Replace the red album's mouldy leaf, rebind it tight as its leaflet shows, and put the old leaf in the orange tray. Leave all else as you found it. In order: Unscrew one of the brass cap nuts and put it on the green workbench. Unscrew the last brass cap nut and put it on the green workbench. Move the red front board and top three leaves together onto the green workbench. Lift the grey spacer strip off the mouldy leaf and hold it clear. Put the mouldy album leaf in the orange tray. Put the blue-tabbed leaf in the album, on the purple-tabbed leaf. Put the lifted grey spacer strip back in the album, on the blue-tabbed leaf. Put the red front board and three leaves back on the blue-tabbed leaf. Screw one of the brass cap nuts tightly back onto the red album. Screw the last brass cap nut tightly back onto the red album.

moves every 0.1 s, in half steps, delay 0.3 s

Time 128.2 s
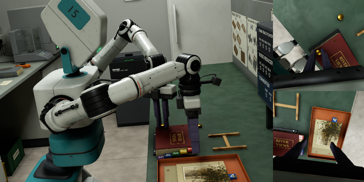C517 R532629508500600500495500400096e466572473 L511642581500600501580500440021e487550648

L500500500500618502500e518530513
L500500500500618502500
L500500500500620500500
L500500498498620500500
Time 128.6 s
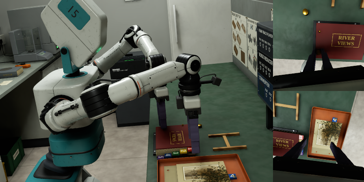C517 R532629508500600500495500400096e466572473 L511642581500600500491500400021e494560653

L500500498498618500500e515528508
L498500498500618500500
L498500498500620502500
L500500500500620502500
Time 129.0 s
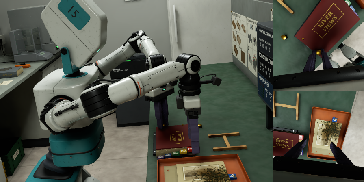C517 R532629508500600500495500400096e466572473 L511642581500600500423500436021e497565654

L500500500500618502500e510524503
L500500500500618500500
L500500500500620500500
L500500500500620500500e508522501
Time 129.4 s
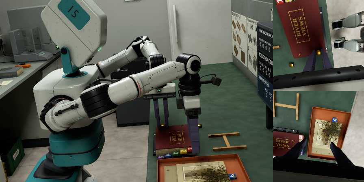C517 R532629508500600500495500400096e466572473 L511642581500600500402500520021e500571655

L500500500500618500500
L500500500500618500500
L500500500500620500500e504516499
L500500500500620500500
